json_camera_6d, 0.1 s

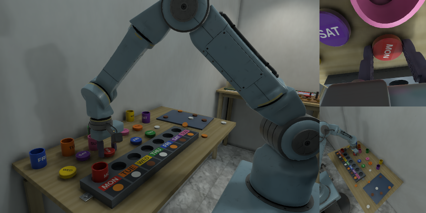R -182 147 632, -3 96 28, 57 -22 80, 42. Base. Camera 343, 3 -96 -28
{"arm": {"position": [-0.182, 0.147, 0.632], "rotation": [-0.824, -0.185, 0.535, 0.565, -0.215, 0.796], "gripper": 0.042}, "base": [0.000, 0.000, 0.000]}

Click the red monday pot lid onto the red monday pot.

{"arm": {"position": [-0.181, 0.142, 0.628], "rotation": [-0.824, -0.185, 0.535, 0.565, -0.215, 0.796], "gripper": 0.033}, "base": [0.000, 0.000, 0.000]}
